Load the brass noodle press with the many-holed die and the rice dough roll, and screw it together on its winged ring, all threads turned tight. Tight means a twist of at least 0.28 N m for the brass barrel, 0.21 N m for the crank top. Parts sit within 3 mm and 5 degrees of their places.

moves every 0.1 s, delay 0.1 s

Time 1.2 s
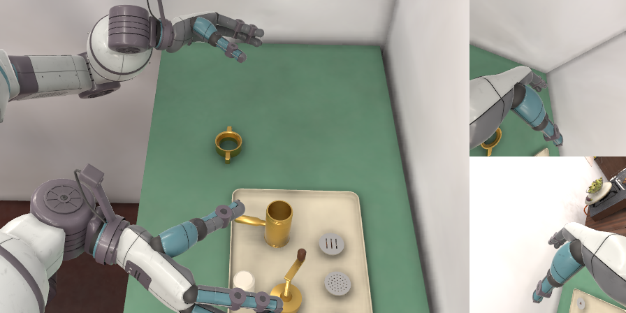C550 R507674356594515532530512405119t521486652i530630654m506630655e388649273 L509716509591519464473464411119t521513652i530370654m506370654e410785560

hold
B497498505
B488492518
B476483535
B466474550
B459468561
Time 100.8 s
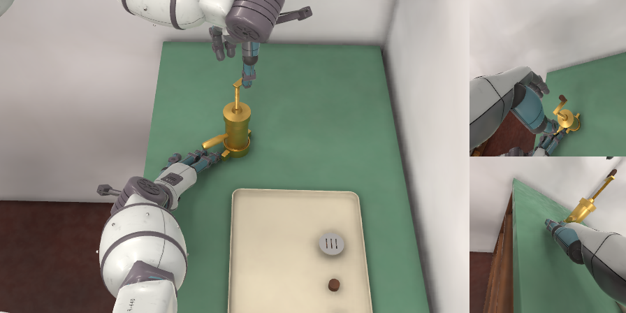C550 R474790460511598517553480583035t573628592i537677620m506690626e467695325 L503717494500600499555499417074t521489653i530395655m506395654e409658497

L501545502
Rm500493506 L501549502
L501547501
L500544499e505516505
L500538500
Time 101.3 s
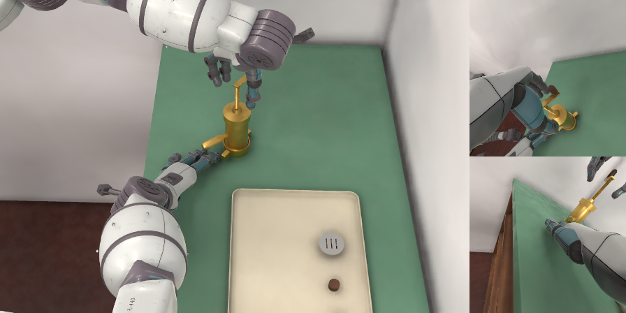C550 R474790460511598517553480583035t573628592i537677620m506689625e467695325 L503739494500600500561500421074t521489653i530395655m506395654e412668499

Rm500495506 L500532500
L500522500
hold
Rm500493508 L500501500
Rm500492509 L500500500
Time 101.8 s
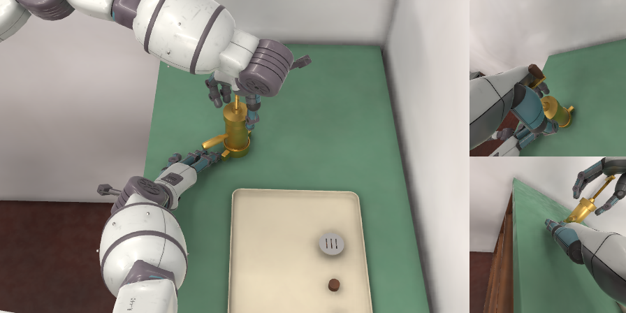C550 R474790460511598516553480583035t573628592i537677620m506690625e467695325 L503751494500600500561500421074t521489653i530395655m506395654e413672500

Lt500499500
L502501500t500495500i500504500m500504500
L504501499t500494500i500505500m500505500
Rm500493508 L504501499t500495500i500505500m500505500
Lt500496500i500505500m500505500
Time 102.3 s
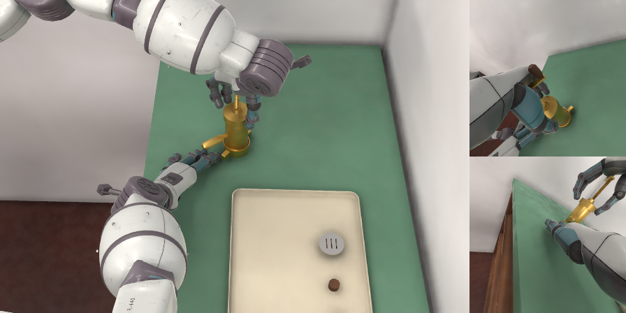C550 R474790460511598517553480583035t573628592i537677620m506689626e467695325 L504751494500600500561500421065t521485653i530399655m506399654e414673500

Lt500496500i500505500m500505500
Lt500496500i500505500m500505500
Lt500501500i500505500m500505500
Li500505500m500501500
Lt500499500i500501500
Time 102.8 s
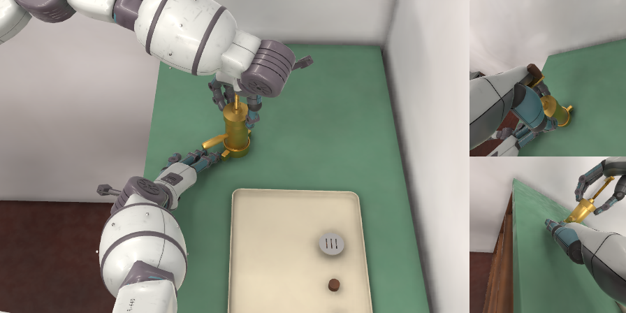C550 R474790460511598517552480583035t573628592i537677620m506689626e467695325 L504751494500600500561500421057t521483653i530405655m506405655e414673499

Lt501486499i500506499m500503499
L501503499t502475496i500513497m500507498
L501506500t502470495i500517497m500509498
Rm500494507 L501506500500513500500t502473495i499517497m500509498
L501506499500534500500t502472494i499519496m501511498
L501506499500549500500m501511498e475487536
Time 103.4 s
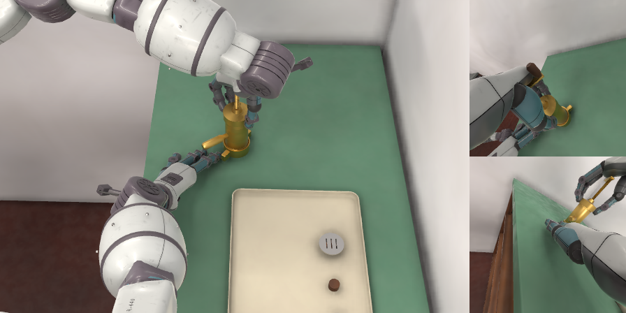C550 R474790460511598517552480583035t573628592i537677620m506690626e467695325 L504751493500600500550500414053t522479653i530406654m505405654e411670503

Rm500493507 L501505499500554500500e470489542
L500506498500554500500e467497547
Rm500494506 L500505498500554500500e464507552
Rm500494506 L500505498499554500500e462508550
L499505499499555500500e460508547
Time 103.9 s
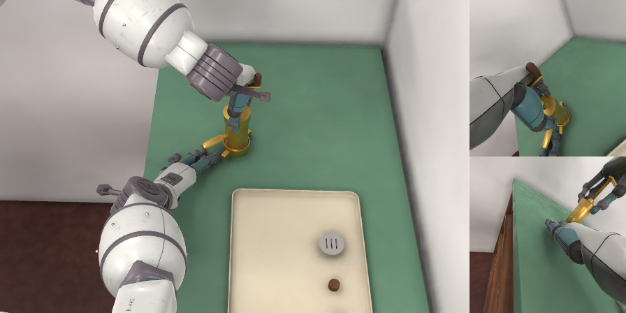C550 R474790460511598517553480583035t573628592i537677620m506690626e467695325 L504751492499600501458500409053t522479653i530407654m505405654e395669526

L498505499499553500500e462512543
L498505499499550500500e465517539
L498505500499546499500e470517532
L498505500498541499500e477518525
L499505500498538500500
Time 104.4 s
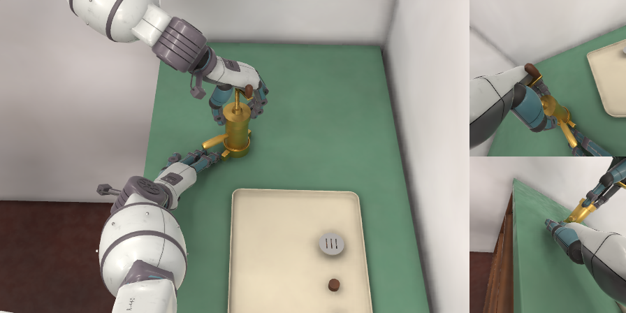C550 R474790460511598517553480583035t573628592i537677620m506690626e467695325 L503752492499600502403500477053t522479653i530407654m505405654e379675543

Rm501494507 L499505501499536500500
L499505501499535500500
L499505501499534501500e498538512
L499505501499534501500e504552509
L499505501499536501500e510563504
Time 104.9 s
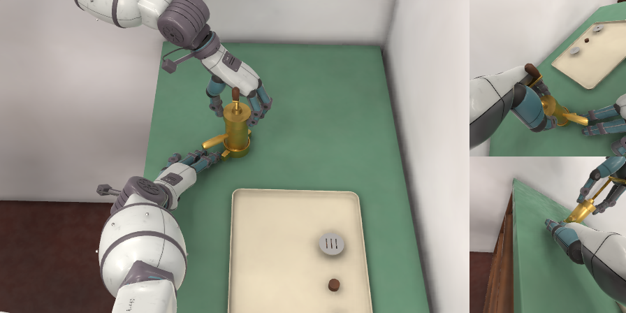C550 R474790460511598517553480583035t573628592i537677620m507690626e467694325 L503752491500600502408499540053t522479653i530407654m505406654e377692550

L499505502499538501500e518563495
L499505502499533501500e519551490
L500505501499518501500e512528492
hold
Rm499493506 L500505501500501501500
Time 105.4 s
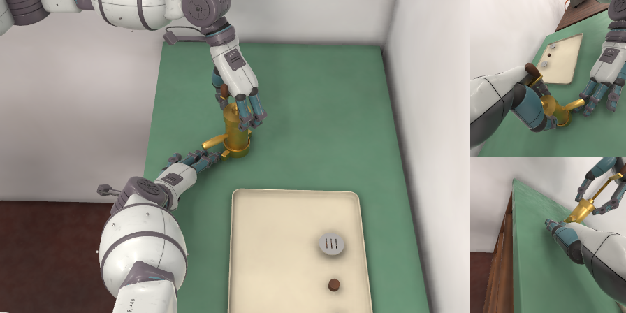C550 R474790460511598517553480583035t573628592i537677620m507690626e467695324 L502752492501600500438500579052t522479653i530407654m505406654e383712547

hold
hold
Rm500494507 L500503501t500483498i500511499m501507499
Rm500494507 L500502501t500497500i500502500m500501500
L500502501t500501500i500499500m500499500
Rm500492508
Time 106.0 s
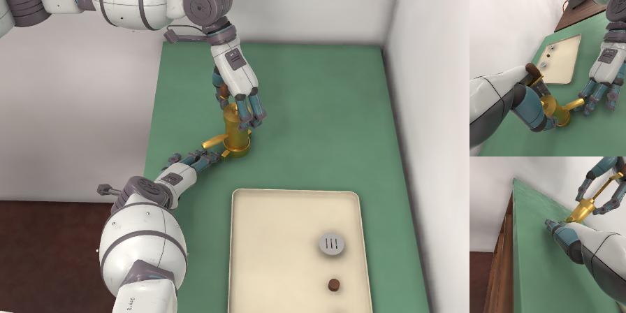C550 R474790460511598516553480583035t573628592i537677620m506690625e467694325 L502752492500600500438500579056t522481653i530405655m505404655e383712547

Rm500492509 Lt500501500
Rm500492509 L500501500i499500500m500499500
Rm500492509 L500500500t500504500i500497500m500496500
Rm500493508 L500495500t500507500i500492500m500492500
L500478501t500507500i500490500m500492500
L500459500i500493500e504479497
L501447499i500498500e505472495
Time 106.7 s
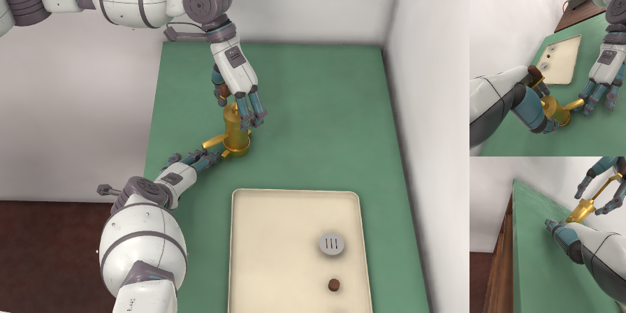C550 R474790460511598517552480583035t573628592i537677620m506689626e467695324 L502748492500600500438500579070t522487653i530397655m505396655e383711547

L500445499e505471494
L500445500e505474493
Rm500493507 L501449501500497500500e505474493
L502468500500482500500e493477502
L502489499500466500500e480479511
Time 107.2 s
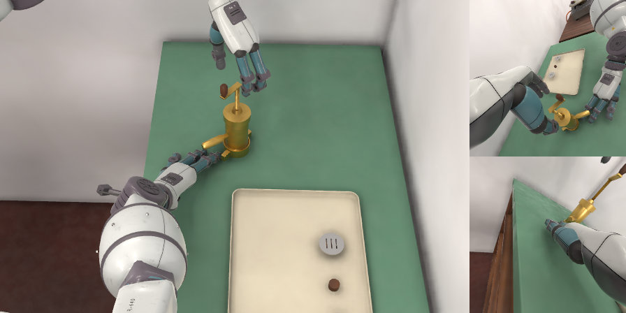C550 R474790460511598517552480583035t573628592i537677620m506689626e467695325 L502717492500600500435500576074t522489653i530395655m505394655e385694544

L501501500500458500500
Rm499494507 L501501500500457499500
L502501499500458499500
L502501499500458499500
L503502500500457499500
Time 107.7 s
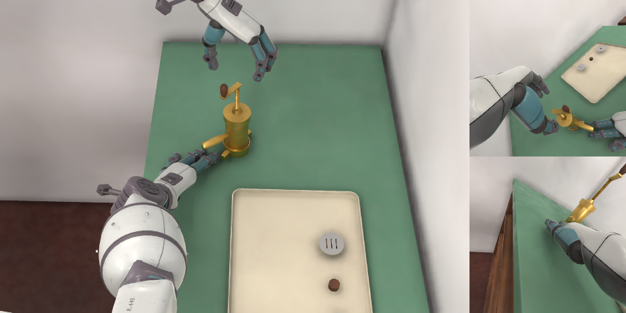C550 R474790460511598517552480583035t573628592i537677620m506690626e467695325 L503716492499600500401499511074t522489653i530395655m505394655e378683547

L503502501500454499500
L503502501501452500500
Rm500494506 L503501500501450500500e526477470
L503502500501448500500
L502501501502447500500e535483459
